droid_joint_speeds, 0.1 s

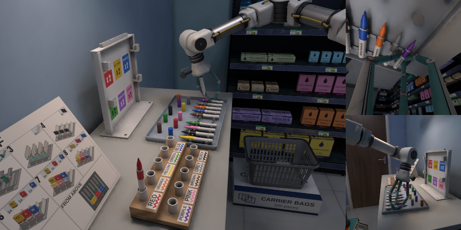R joints 118 56 -126 94 103 -92 126, 534 -457 22, -32 -15 -94, -5 -98 17, 12, tips 0 -18 199, 7 6 199, -8 6 198. Torso joints 257. Base. Camera 450 578 487, 22 -86 -46, -97 -24 -3

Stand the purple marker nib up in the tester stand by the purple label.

[0.04, 0.01, 0.01, 0.02, 0.01, -0.04, 0.01, 1.00, 0.000, 0.010, -0.002, 0.000, 0.000, 0.000, 0.000, 0.000, 0.000, 0.000, 0.000, 0.000, 0.00]
